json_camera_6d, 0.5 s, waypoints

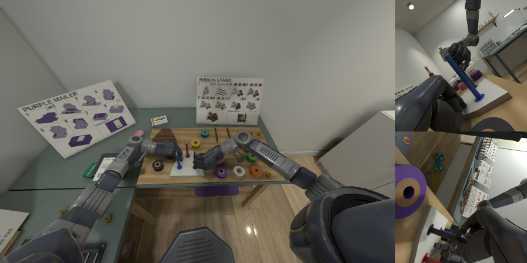R -9 136 622, -78 7 62, -43 66 -61, 0, tips 16 36 123, 18 56 125, 6 44 72, -10 40 64, -21 39 58. L -94 149 699, 65 56 51, -75 38 54, 0, tips 21 -44 80, 17 -51 125, 6 -44 75, -10 -40 66, -23 -38 59. Base. Camera 641, 0 -68 -73
{"right": {"position": [-0.009, 0.136, 0.622], "rotation": [0.451, 0.749, 0.485, -0.434, 0.659, -0.615], "gripper": 0.000, "thumb": [0.016, 0.036, 0.123], "index": [0.018, 0.056, 0.125], "middle": [0.006, 0.044, 0.072], "ring": [-0.010, 0.040, 0.064], "little": [-0.021, 0.039, 0.058]}, "left": {"position": [-0.094, 0.149, 0.699], "rotation": [-0.112, 0.734, -0.670, -0.754, 0.377, 0.539], "gripper": 0.000, "thumb": [0.021, -0.044, 0.080], "index": [0.017, -0.051, 0.125], "middle": [0.006, -0.044, 0.075], "ring": [-0.010, -0.040, 0.066], "little": [-0.023, -0.038, 0.059]}, "base": [0.000, 0.000, 0.000]}

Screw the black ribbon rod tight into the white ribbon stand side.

{"right": {"position": [-0.009, 0.136, 0.623], "rotation": [0.427, 0.780, 0.457, -0.525, 0.625, -0.577], "gripper": 0.000, "thumb": [0.021, 0.074, 0.102], "index": [0.025, 0.017, 0.099], "middle": [0.006, 0.044, 0.067], "ring": [-0.010, 0.040, 0.059], "little": [-0.021, 0.040, 0.053]}, "left": {"position": [-0.092, 0.159, 0.706], "rotation": [-0.113, 0.728, -0.676, -0.764, 0.372, 0.527], "gripper": 0.000, "thumb": [0.021, -0.044, 0.080], "index": [0.017, -0.046, 0.123], "middle": [0.006, -0.044, 0.075], "ring": [-0.010, -0.041, 0.066], "little": [-0.023, -0.038, 0.059]}, "base": [0.000, 0.000, 0.000]}
